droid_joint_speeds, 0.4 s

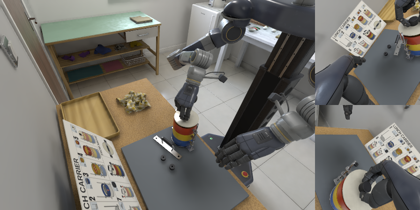R joints 36 53 -76 118 38 -86 35, 426 -38 189, 0 1 -100, 86 51 0, 19, tips 15 27 124, 24 61 125, 6 60 125, -10 43 56, -22 42 51. L joints 67 46 -62 126 53 -96 8, 408 213 226, -1 0 -100, -91 41 0, 96, tips 18 25 118, 23 -117 119, 4 -120 123, -14 -118 117, -33 -115 95. Torso joints 579. Base. Camera 782 318 707, -37 -62 -69, -87 49 2

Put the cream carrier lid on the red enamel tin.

[0.04, -0.06, -0.07, -0.02, -0.06, 0.06, -0.02, 0.96, 0.000, 0.000, 0.000, 0.000, 0.000, 0.000, 0.000, 0.000, 0.000, 0.000, 0.000, 0.000, 0.000, 0.000, 0.000, 0.00, 0.00, 0.00, 0.00, 0.00, 0.00, 0.00, 0.00, 0.000, 0.000, 0.000, 0.000, 0.000, 0.000, 0.000, 0.000, 0.000, 0.000, 0.000, 0.000, 0.000, 0.000, 0.000, 0.000, 0.000, 0.000, 0.000]
